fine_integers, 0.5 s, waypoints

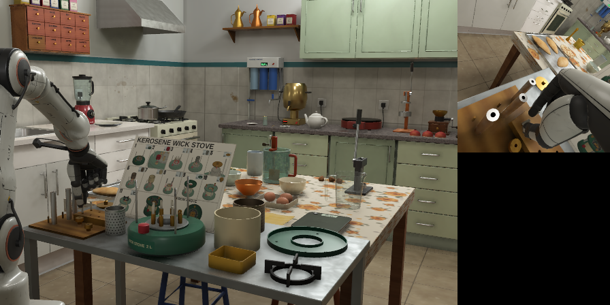R 670 39 76, 0 0 -100, 100 6 0, 4, tips 21 48 176, 22 86 179, 9 62 105, -14 57 94, -30 56 84. Base. Camera -844 -562 483, 99 8 -15, 8 -100 1
66960,3910,7648,-21580,-22807,69,421,2130,4828,17650,2207,8565,17861,888,6192,10541,-1428,5723,9360,-3017,5556,8435,0,0,0

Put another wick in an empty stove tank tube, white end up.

66947,3802,6531,-21624,-22800,-98,388,2133,4766,17659,2192,8556,17856,882,6198,10547,-1435,5718,9318,-3018,5582,8381,0,4,1
